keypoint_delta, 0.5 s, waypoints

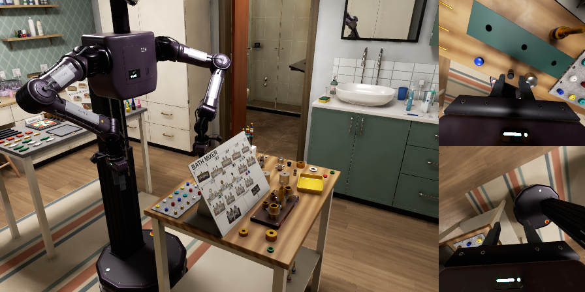R -430 712 1242, 0 100 0, -66 0 75, 50. L -92 762 1530, 0 100 0, -17 0 -99, 30. Base. Camera 814, 0 40 92, 100 1 0

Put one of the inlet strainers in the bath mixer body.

R500500501 L501525503499501500499501500
